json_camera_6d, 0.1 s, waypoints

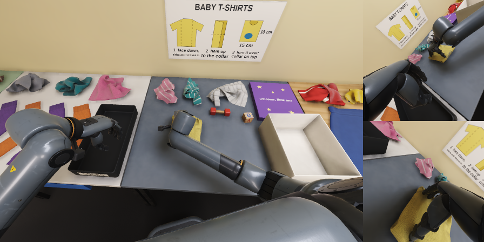R -11 27 776, 1 56 83, -5 -83 56, 96, tips 16 -12 122, 29 102 125, 6 101 125, -17 100 121. L -237 68 528, 1 61 79, -47 70 -53, 36, tips 16 -20 124, 26 -72 125, 6 -73 125, -15 -73 121. Base. Head -14 53. Camera 663, 0 -61 -79
{"right": {"position": [-0.011, 0.027, 0.776], "rotation": [-0.998, 0.052, -0.018, -0.053, -0.827, 0.560], "gripper": 0.096, "thumb": [0.016, -0.012, 0.122], "index": [0.029, 0.102, 0.125], "middle": [0.006, 0.101, 0.125], "ring": [-0.017, 0.100, 0.121]}, "left": {"position": [-0.237, 0.068, 0.528], "rotation": [0.883, 0.367, -0.294, -0.470, 0.704, -0.533], "gripper": 0.036, "thumb": [0.016, -0.020, 0.124], "index": [0.026, -0.072, 0.125], "middle": [0.006, -0.073, 0.125], "ring": [-0.015, -0.073, 0.121]}, "base": [0.000, 0.000, 0.000], "head": [-0.248, 0.918]}

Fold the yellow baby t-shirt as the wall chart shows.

{"right": {"position": [-0.012, 0.023, 0.779], "rotation": [-0.999, 0.050, -0.021, -0.053, -0.830, 0.555], "gripper": 0.096, "thumb": [0.017, -0.015, 0.122], "index": [0.029, 0.104, 0.124], "middle": [0.006, 0.104, 0.125], "ring": [-0.017, 0.104, 0.121]}, "left": {"position": [-0.236, 0.068, 0.528], "rotation": [0.883, 0.367, -0.294, -0.470, 0.704, -0.533], "gripper": 0.035, "thumb": [0.016, -0.020, 0.124], "index": [0.026, -0.072, 0.125], "middle": [0.006, -0.072, 0.125], "ring": [-0.015, -0.073, 0.121]}, "base": [0.000, 0.000, 0.000], "head": [-0.242, 0.918]}
